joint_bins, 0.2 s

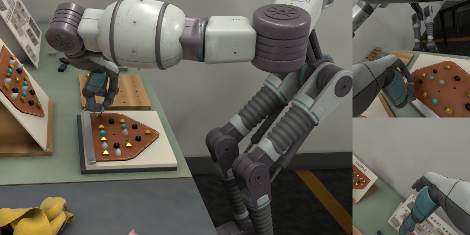R joints 109 36 -39 104 54 -111 43, 773 -186 1200, 0 0 -100, 100 0 0, 119, tips 21 -14 152, 30 130 154, 6 130 155. L joints 107 48 -81 85 114 -93 -101, 705 248 834, 4 2 -100, 73 68 4, 0, tips 24 -43 134, 28 -70 136, 9 -56 79. Torso joints 374. Camera 1036 1355 1357, -40 -81 -42, -91 41 8

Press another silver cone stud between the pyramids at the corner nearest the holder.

128 128 128 128 128 128 128 255 128 128 128 128 128 128 128 128 128 126 127 128 125 127 128 125 1 128 128 128 128 128 128 128 128 128 128
